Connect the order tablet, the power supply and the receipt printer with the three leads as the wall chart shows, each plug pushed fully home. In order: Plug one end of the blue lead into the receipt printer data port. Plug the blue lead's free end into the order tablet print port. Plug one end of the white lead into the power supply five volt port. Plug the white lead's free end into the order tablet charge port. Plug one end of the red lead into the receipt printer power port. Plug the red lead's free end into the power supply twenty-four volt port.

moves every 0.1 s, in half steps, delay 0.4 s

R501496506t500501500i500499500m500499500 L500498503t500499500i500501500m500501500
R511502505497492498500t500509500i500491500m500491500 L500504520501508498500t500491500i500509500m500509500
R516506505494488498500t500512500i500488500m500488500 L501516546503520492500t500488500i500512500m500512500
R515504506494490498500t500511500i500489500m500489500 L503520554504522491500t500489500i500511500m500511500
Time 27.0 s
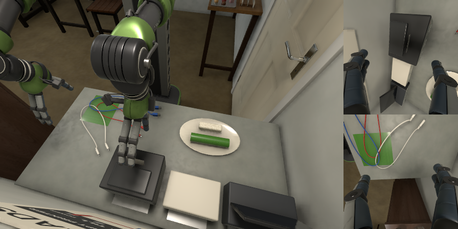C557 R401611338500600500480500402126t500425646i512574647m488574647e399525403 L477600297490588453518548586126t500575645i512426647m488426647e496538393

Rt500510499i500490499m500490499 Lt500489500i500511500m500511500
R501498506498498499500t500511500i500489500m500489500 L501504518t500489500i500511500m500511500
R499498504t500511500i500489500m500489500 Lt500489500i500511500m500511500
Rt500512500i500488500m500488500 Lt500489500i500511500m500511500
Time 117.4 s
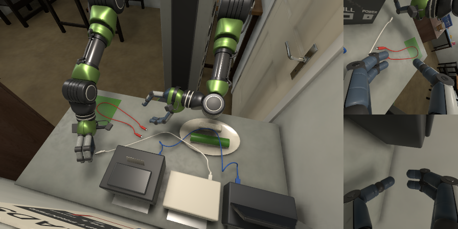C557 R429634293507540409518410461022t500480629i512519630m488519630e445558414 L479626340417555496455437564050t500534646i512467647m488467647e553562402

R489512509501558461500
R488514513501558461500
R490516517501558461500
R493518520501560461500
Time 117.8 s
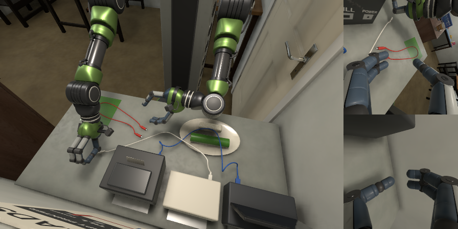C557 R426634292485541410483409462022t500480629i512519630m488519630e445558413 L479626340417555496455437564050t500534646i512467647m488467647e553562402

R494518522504560461500
R495520524504558461500
R498520526504558461500
R502520528503558462500
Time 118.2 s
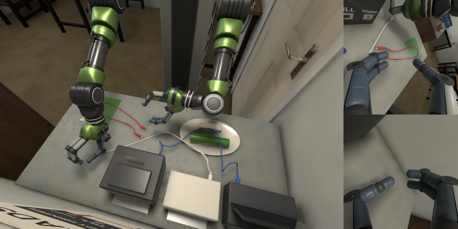C557 R424638295463548421447419475022t500480629i512519630m488519630e446557411 L479626340417555496455437564050t500534646i512467647m488467647e553562402

R503520530504558461500
R506522529504558461500
R509522529504560461500
R512520531504560461500
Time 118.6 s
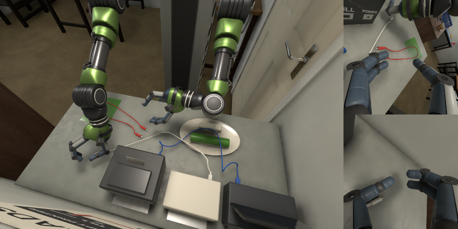C557 R422641298452559435427432493022t500480629i512519630m488519630e446557410 L479626340417555496455437564050t500534646i512467647m488467647e553562402

R515518531504558461500
R517518527504558461500
R520516527502558460500
R521514523503554462500
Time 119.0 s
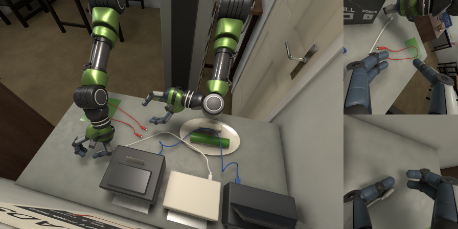C557 R423646304447573457415453523022t500480629i512519630m488519630e446556408 L479626340417555496455437564050t500534646i512467647m488467647e553562402

R515508516502538474500
R509504509501520486500
hold
hold
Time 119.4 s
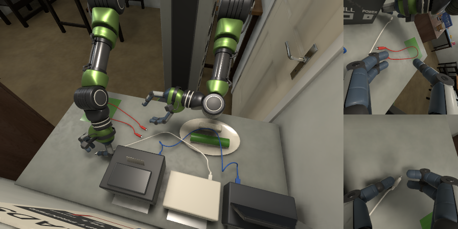C557 R426649308453584474418469548022t500480629i512519630m488519630e446556408 L479626340417555496455437564050t500534646i512467647m488467647e553562402

hold
R511502508502518487500
R522506514503538472500
R532508514504552464500
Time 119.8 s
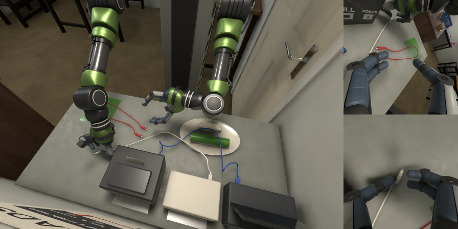C557 R428650310460590482424478562022t500480629i512519630m488519630e446556408 L479626340417555496455437564050t500534646i512467647m488467647e553562402

R537508514504556461500
R540506509503554458500
R541504508503552458500
R536504504503546462500
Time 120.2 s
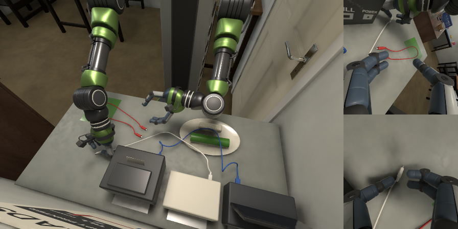C557 R430651312464592486429483568022t500480629i512519630m488519630e446556407 L479626340417555496455437564050t500534646i512467647m488467647e553562402

R532506504504540468500
R523514502503526480500
R514522501501516488500
R506524502
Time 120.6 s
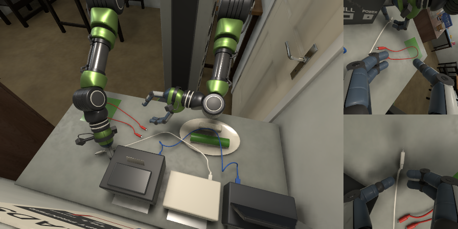C557 R437653313485599497451495587022t500480629i512519630m488519630e446556406 L479626340417555496455437564050t500534646i512467647m488467647e553562402

R502520501
R499514504
hold
R499502504500500500500
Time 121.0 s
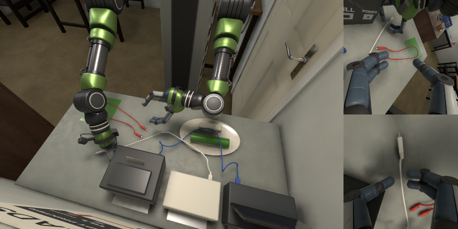C557 R441655314499600500468500595022t500480629i512519630m488519630e446555404 L479626340417555496455437564050t500534646i512467647m488467647e553562402

hold
hold
Rt500504501i500495500m500496501
hold
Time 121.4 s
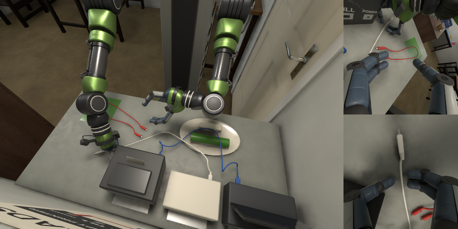C557 R442658313500600500469500595021t500480629i512519630m488519630e445554402 L479626340417555496455437564050t500534646i512467647m488467647e553562402

Rt500504500i500495500m500495500
Rt500505500i500495500m500495500
Ri500495500m500495499
Rt500504501i500495500m500495500
Rt500504501i500495500m500495500
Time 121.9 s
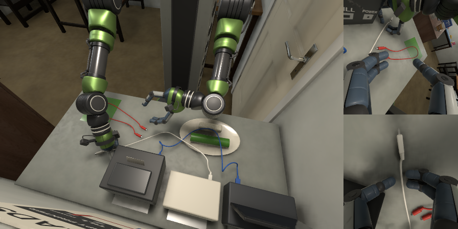C557 R442658313500600500469500595016t500483629i512516631m488516631e445554402 L479626340417555496455437564050t500534646i512467647m488467647e553562402

Rt500504501i500495500m500495500
Rt500504501i500495500m500495500
Rt500504501i500495500m500495500
Rt500504501i500495500m500495500
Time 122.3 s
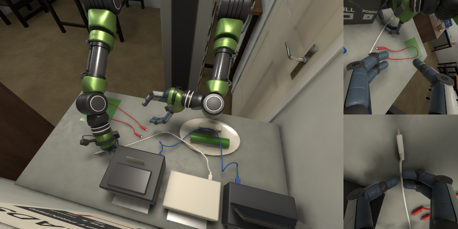C557 R442658313500600500469500595006t500488629i512510631m488511630e445554402 L479626340417555496455437564050t500534646i512467647m488467647e553562402

Rt500505500i500495499m500495499
R501502506t500501499i500498499m500499499
R501502506t500504498i500496498m500497498
Rt500506496i500495496m500495497
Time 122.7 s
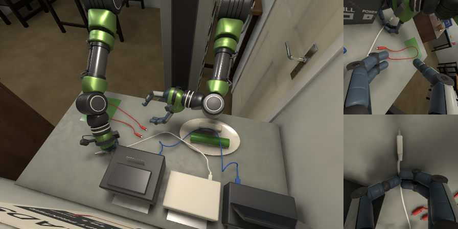C557 R442658313500600500469500595000t500492629i512505631m488506631e445554402 L479626340417555496455437564050t500534646i512467647m488467647e553562402

R499500504t500507496i500494496m500494497
R499498504
R499494504
R500490503
